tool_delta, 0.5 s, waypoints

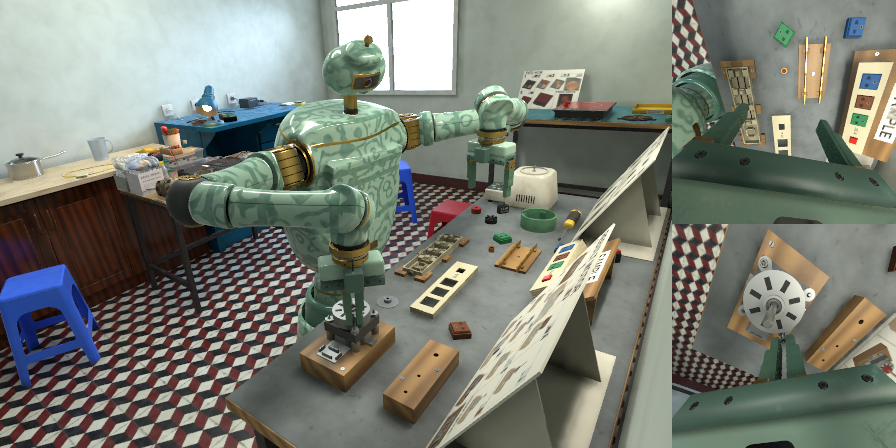R -6 461 646, -1 100 -1, 100 1 10, 8. L 367 376 1049, 1 100 0, 58 0 -82, 96. Base. Camera 581, -3 39 92, 100 8 0

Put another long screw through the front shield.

R500501518500500500492 L500500500
